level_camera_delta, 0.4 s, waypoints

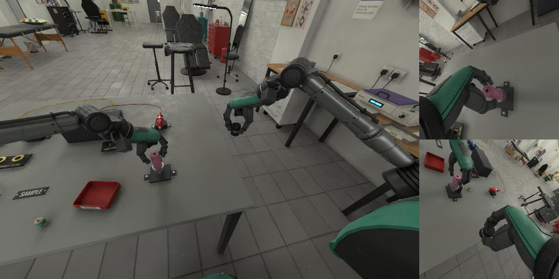R 101 295 391, 0 100 1, -81 0 58, 23, tips 15 28 124, 24 65 126, 7 66 125, -10 43 56, -22 42 51. L -171 396 345, 0 100 -1, -70 -1 -72, 37, tips 15 -21 124, 24 -73 126, 6 -73 125, -10 -40 66, -21 -39 59. Base. Head -20 34. Camera 1291, 3 67 74, 100 -5 0

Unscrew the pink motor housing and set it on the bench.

R500500499500500500484t500514496i500493498m500493497r500500500l500500500 L500500502500587499499t500500500i500500500m500500500r500500500l501500500 B500500500
